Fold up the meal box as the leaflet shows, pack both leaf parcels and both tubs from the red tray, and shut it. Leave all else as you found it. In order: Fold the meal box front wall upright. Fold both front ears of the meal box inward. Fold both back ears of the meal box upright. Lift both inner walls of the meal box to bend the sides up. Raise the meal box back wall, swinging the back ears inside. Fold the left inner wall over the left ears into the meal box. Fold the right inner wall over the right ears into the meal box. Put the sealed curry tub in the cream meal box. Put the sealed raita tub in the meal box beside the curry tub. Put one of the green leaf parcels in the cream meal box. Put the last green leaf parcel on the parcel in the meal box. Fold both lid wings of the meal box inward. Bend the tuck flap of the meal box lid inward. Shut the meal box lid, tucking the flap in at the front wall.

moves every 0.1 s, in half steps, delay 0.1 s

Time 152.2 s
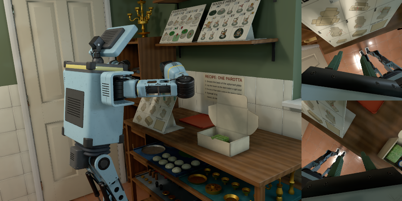C512 R527594690503598520598500482055e544559605 L461594770520598499500500400055e383558799

B498473500
B498471499
B497469499
B497467499
B497465499
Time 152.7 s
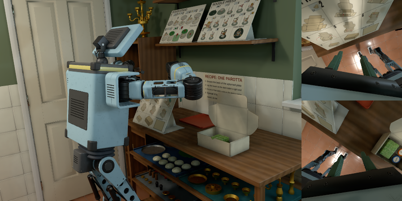C512 R536594677503598519598500482055e553559592 L470594757520598499499500400055e392558786

B497464499
B497463499
B497463499
B497462499
B496460499
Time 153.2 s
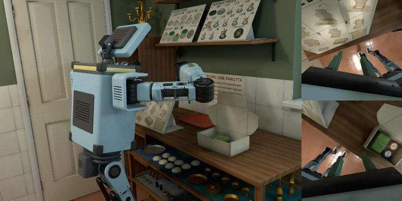C512 R547594660503598520598500481055e564559575 L482594741520598499499500400055e404558769

B496460499
B497460499
B497460499
B497459499
B496460500
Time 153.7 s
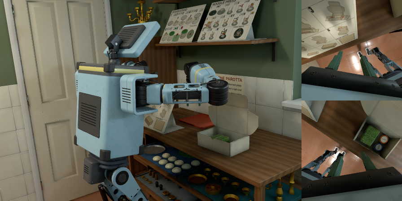C512 R559594642503598519598500481055e577559556 L495594723520598499499500400055e417558751

B496460500
L498500499 B497461499
B497462499
B497463499
B497464499
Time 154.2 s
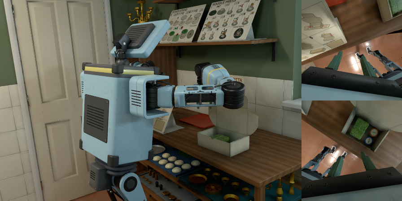C512 R571594624503598520598500481055e588559539 L507594705520598499498500400055e429558734

B497465499
B497466499
B497468499
B497470499
B498472499
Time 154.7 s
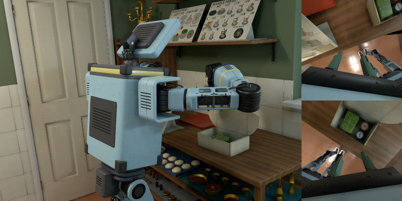C512 R582594608504598520598500481055e598559523 L517594689520598499498500400055e440558719

B498474500
B498476500
B498479500
B498481499
B499483499
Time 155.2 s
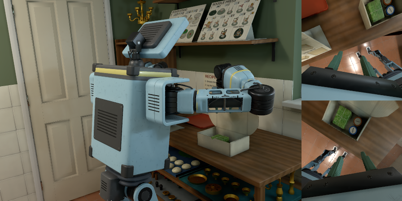C512 R589594597504598520598500480055e605559513 L525594678520598499498500400055e447558709

B499485500
B499488500
B499491500
B499494500
B500497500
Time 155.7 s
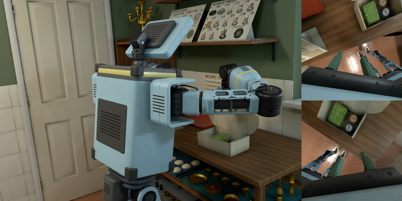C512 R593594591504598520598500480055e608559508 L529594673520598499498500400055e450558704

hold
hold
hold
hold
hold
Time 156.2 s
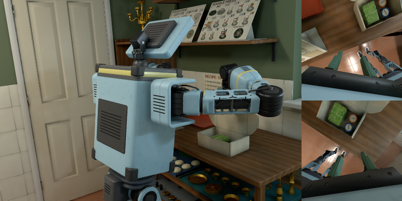C512 R593594591504598519598500480055e608559508 L529594673520598499498500400055e451558704

hold
hold
R532498518502486501500 L538498513499516502500
R563496537500472503500 L578496524497534500500
R578498544500466503500 L597498529497540500500
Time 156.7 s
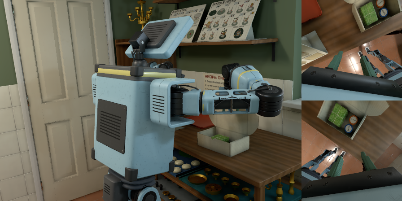C512 R599593595501598520599501490055e608560510 L537593675519598496486498401055e457559703

R576498546502464504500 L599498530497540500500
R573498546503464502500 L594496529498540499500
R572500545504464501500 L594498526498542496500
R572502547506464502500 L596502528497542495500
R571506549506466502500e499494558 L594506526497540495500
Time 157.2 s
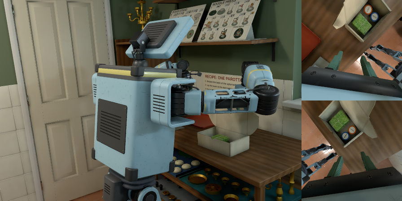C512 R619593607490597521597505524055e609561523 L562593683517597485450495414055e480559697

R568510549507468501500 L591510524497538495500
R562512547507470501500 L586512520498536496500
R548518543506472499500 L573516517499532494500
R536522539506476499500 L560522512499528494500
R528524535506480499500 L551526510499524494500
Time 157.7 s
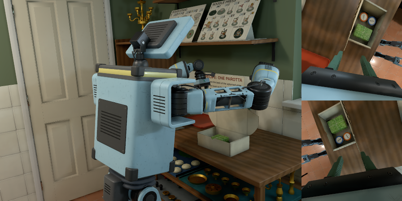C512 R634597619483596522587504549055e607560540 L583596688515596477426495433055e502558684

R522522530503484500500 L543522506498520496500
R513512516501490498500 L523512503500512497500
hold
R500498500
hold
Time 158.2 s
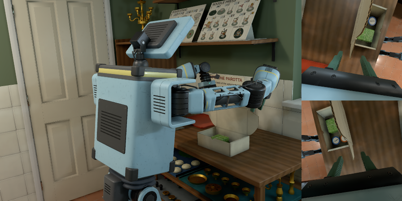C512 R637600623481596522583503556055e606560547 L589599688515596474419497441055e509557676

R498510503500500500495 L503510500500500500494
R494534508 L506534492
R490554513500500500477 L510554485500500500479
R490552513 L508552486
R493538509500500500464 L506536489500500500465
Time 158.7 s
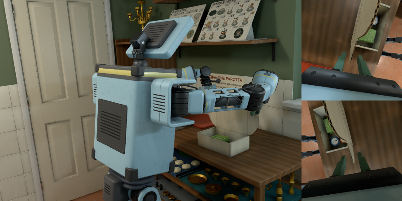C512 R635609625481596522583503556028e605565547 L591608686515596474419496441028e510562676

R496520505 L503520492
R498510503500502500500 L501510496501498498500
R497504500500508500500 L500504497500492500500e487500513
R496504499500516500500e507500482 L498504496500486500500e482502519
R493504499500526500500 L498504493500476500500
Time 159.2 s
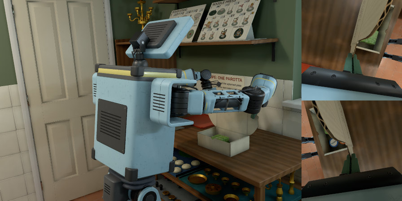C512 R634612625483596523586503551002e606566546 L590611685516596476423497436002e508563678

R490504497500536500500 L495504491500466500500
R488504498499540502500 L496504489500462500500
R488504498499540502500 L496504489500462500500
R487504500499540502500 L499504489500462500500
R487504500499540502500 L499504489500462500500
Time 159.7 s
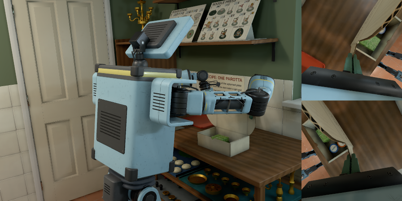C512 R632612624492596527598502519002e607568538 L588611683522596483447497415002e501566684

R487504500499538502500 L499504489501462498500e482500513
R486504502500538500500 L500504487501462498500e484498513
R486504502500540500500 L500504487501462498500e487500510
R484504500501540498500 L500504487501462498500e488502508
R483506502501540498500 L498504486501464496500
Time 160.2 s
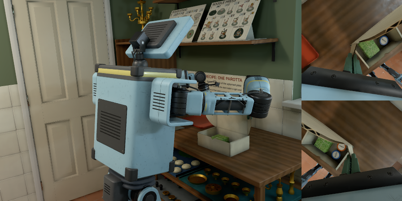C512 R628612624504596528599501483002e608568534 L587611680527596493479498402002e497565688

R483506502502538497500 L498504486501464496500
R483506502502538497500e502498494 L498504486502462494500
R483506502504538498500e501496496 L498504486502462494500
R485506503505538497500 L500504484502464494500
R485508503505538497500 L501504486502464494500
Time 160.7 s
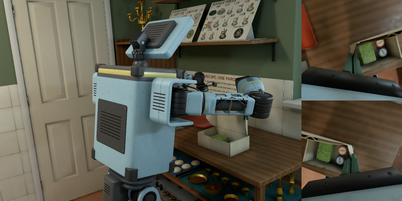C512 R624612624518594528586498450002e608568532 L586611676532595505513501401002e494566689

R483508502507538495500 L500504484503464492500
R482508503508538496500 L498504486503464492500
R482510503509536495500 L498504486502464491500
R483512502512536492500 L498504486503464490500e505500497
R482514501515534491500 L497504485504464488500e505500497
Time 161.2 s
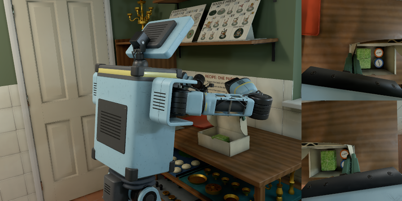C512 R619613625534590526564499423002e608571533 L585613672536591519545501411002e494567689

R481516498517532488500 L495504483503466487500e507504495
R478520495521526483500 L492506484504470485500
R477524490524518476500 L490510484507474482500
R477530487524508470500 L484514482509480479500
R478534485522502469500 L481518482513486477500
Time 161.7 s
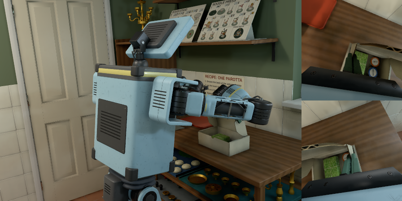C512 R614616623554577534548505413002e607577530 L583615668546581536566496425002e494571689

R480538484521498468500 L478520485516494477500
R482540483518496468500e492534475 L477522487519500477500
R484542485517494470500 L479524488520504478500
R488544486515496471500 L482526488520504478500
R490546487514496470500 L483528489520504478500e487528500
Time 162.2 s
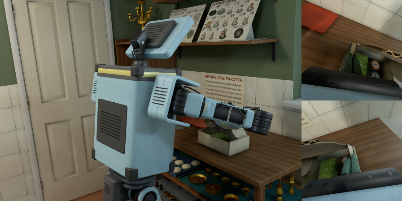C512 R609624619572548550554506416002e604587524 L578622664564558550565495424002e489580689

R492546488514496470500 L483530489520506478500e490528497
R493548489515498471500 L485530490520506478500
R495544491514500476500 L486530492522506476500
R499530494506502487500 L489532491522504476500
R502516497497502500500 L492526491517504478500
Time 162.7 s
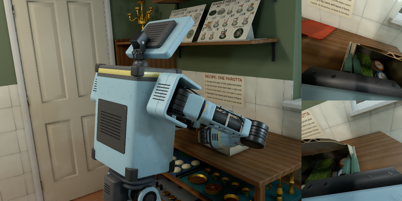C512 R606632617580519557558503418002e599597522 L574630663576531558561497421002e486590687

L496514492512504484500
hold
hold
R502508497496502505526 L502498497502502497525
Le506496499
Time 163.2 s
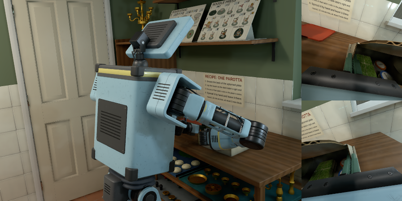C512 R607632617580520557558503418009e599597522 L573632662578524558560497420009e486593686

R501504498
hold
hold
R489498491e502494501 L488498493
R472492480 L472492480
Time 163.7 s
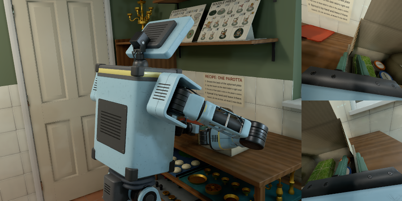C512 R606633616580522556557503418028e600597522 L573632661578523558560497420027e486592686

R465486464 L456486478
R468484454499500502496 L446482485500500500503
R491492454492498517500 L453476501508510506500e470476528
R515510458483494538496e518448435 L469476513519522515503e466448542
R530522465479490552500e521430429 L483470522525530520500e462432544
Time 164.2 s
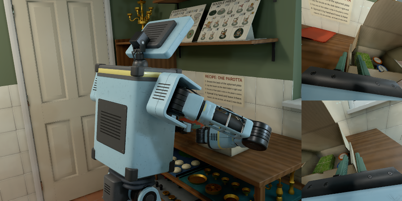C512 R602631605575536556558506419020e601592511 L561626659582523553553505415033e479588692

R532526469477490558496e515428433 L487468520527532521503e458426543
R532526472477490558500e511432445 L490464515525534523500
R533524478476490555495e508436458 L493462509525532523504
R532524482478490554500e506446474 L495462506524530522500
R531520487480492551500e506456489 L499462504523528519500
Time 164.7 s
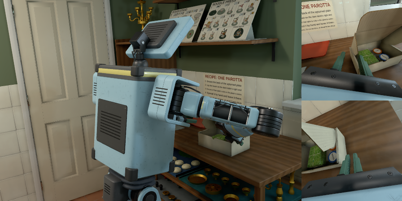C512 R611637599540577549559519422011e604575499 L559616662590530533522534409040e469567701

R535522497485492547500e508468506 L500466503522528520503
R553516530499492540500 L503462500524530522500
R569512560512494533500 L505458497524532522503e472430506
R574512574519496531503 L507460495525532523500e473438502
R571512577520496529497 L508460493525532523503e478440498
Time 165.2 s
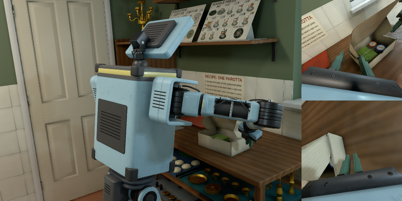C512 R626642608508585552554541426014e607572507 L559606662589543515488555417046e462549702

R563510578518494525500 L510458490523530519500
R551518577515494522493 L510468490521528519503e500432487
R533520577517494521500 L512470489521526519500e508438483
R514522575515494520500 L513474487519524518500e511446483
R501528572515494520495 L512478484520524516503e515450481
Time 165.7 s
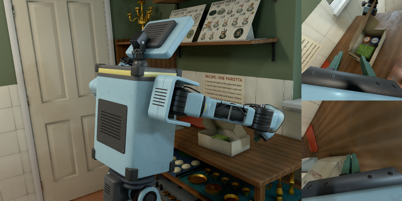C512 R639646629488575565546562437003e605584531 L562597658583556502458565436052e462533699

R486524566518494522500 L517478478522528517500e526444474
R472526552517492524500 L521484473522530520500e535444469
R479518529512494514500 L515492481514520514500e526464477
hold
hold
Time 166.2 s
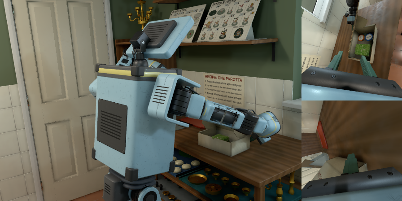C512 R635650640474564572539575447000e598590548 L566594654575566495440566456055e467522693

R497502500
hold
hold
hold
R501500498 L501498498
hold
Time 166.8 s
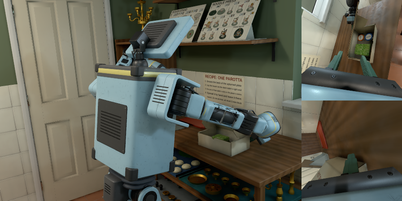C512 R635650640474564572540575447000e598591548 L566594654575566495440566455055e467522694

R501500498
hold
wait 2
L530510501497500508494
L560518502493500512472e560498479
L564526497493500509500e560516486
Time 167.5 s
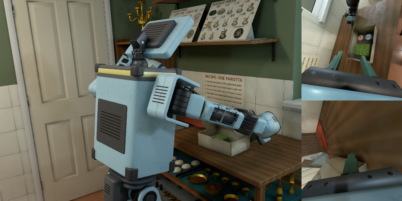C512 R635650640474564572540575447000e598591547 L570595654573568494438563454042e474521691

L547534496496500505465e548530495
R499496502500500500500 L527524498e528520497
L511516499501500498500e516516500
L503510500504500495500e502520507
L501510498509500489500
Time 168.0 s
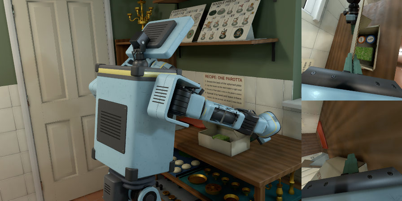C512 R635650640474565572539575447000e598591547 L579600653572570493436561453002e481527691

L501510498517500478500e489578532
L501510498525500466500e484606539
L502508501531500458500e486606530
L503502502533498455500e492596517
L502504501533498455500
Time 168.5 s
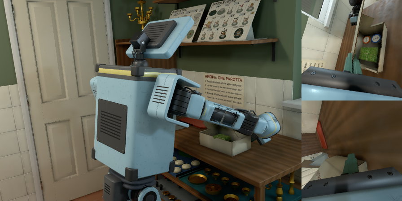C512 R635650640475565572539575447000e598590547 L579603653587549504455583468002e477550698

L501504498532500457500
L503504500532500457500e501580498
L503504502533500455500
L503506502532500454500e506572489
L503506500532500457500
